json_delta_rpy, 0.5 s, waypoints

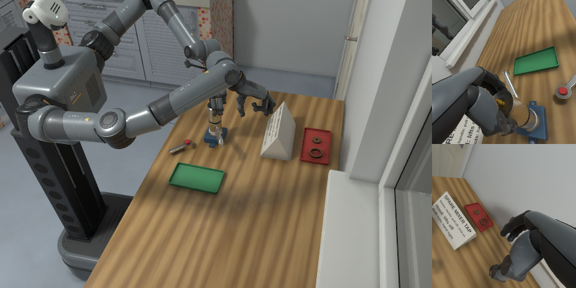R 723 14 292, 2 -3 -100, 94 34 1, 60, tips 17 8 123, 27 85 124, 6 85 125, -13 40 67. L 549 170 160, 0 -1 -100, -49 87 0, 50, tips 16 -12 124, 26 -79 125, 6 -78 125, -13 -42 57. Base. Camera 840 -939 1077, -18 69 -70, 98 22 -4

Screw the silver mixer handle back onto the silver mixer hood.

{"right": {"position": {"x": 0.8, "y": 1.2, "z": 0.6}, "thumb": {"thumb_x": -0.2, "thumb_y": -0.3, "thumb_z": -0.3}, "index": {"index_x": 0.1, "index_y": -0.2, "index_z": 0.0}, "middle": {"middle_x": 0.0, "middle_y": -0.2, "middle_z": 0.0}, "ring": {"ring_x": 0.0, "ring_y": 0.0, "ring_z": 0.1}}, "left": {"position": {"x": -0.7, "y": 1.4, "z": 33.4}, "rotation": {"roll": 0.0, "pitch": 0.1, "yaw": 0.0}, "grip": 0.63, "thumb": {"thumb_x": -0.1, "thumb_y": 3.5, "thumb_z": 0.0}, "index": {"index_x": 0.1, "index_y": -6.2, "index_z": 0.0}, "middle": {"middle_x": 0.0, "middle_y": -6.6, "middle_z": 0.0}, "ring": {"ring_x": 0.0, "ring_y": 2.0, "ring_z": 6.4}}}
